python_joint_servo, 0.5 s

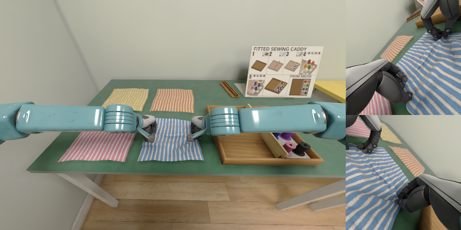R joints 107 37 -100 121 -133 74 -96, 540 -98 794, 1 1 -100, 99 15 1, 0, tips 15 44 122, 21 56 125, 4 54 124. L joints 107 39 -100 120 48 -69 76, 544 96 795, 2 0 -100, -96 27 -2, 23, tips 14 -21 125, 21 -64 126, 4 -54 126. Torso joints 141. Base. Head 0 42. Camera 229 0 1198, 74 0 -67, 0 -100 0
right.servo_j([1.873, 0.652, -1.749, 2.116, -2.318, 1.292, -1.675])
right.gripper.move(0.000)
right.move_thumb(0.015, 0.044, 0.122)
right.move_index(0.021, 0.056, 0.125)
right.move_middle(0.004, 0.054, 0.124)
left.servo_j([1.869, 0.677, -1.740, 2.099, 0.839, -1.205, 1.325])
left.gripper.move(0.023)
left.move_thumb(0.014, -0.021, 0.125)
left.move_index(0.021, -0.064, 0.126)
left.move_middle(0.004, -0.054, 0.126)
torso.move(0.141)
base.move(0.000, 0.000, 0.000)
head.move(0.000, 0.732)

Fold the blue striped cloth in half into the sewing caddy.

right.servo_j([1.871, 0.651, -1.751, 2.114, -2.317, 1.291, -1.676])
right.move_thumb(0.017, 0.058, 0.116)
right.move_index(0.020, 0.044, 0.120)
right.move_middle(0.004, 0.051, 0.122)
left.servo_j([1.859, 0.679, -1.748, 2.099, 0.824, -1.200, 1.330])
left.gripper.move(0.000)
left.move_thumb(0.017, -0.048, 0.118)
left.move_index(0.020, -0.049, 0.121)
left.move_middle(0.005, -0.047, 0.122)
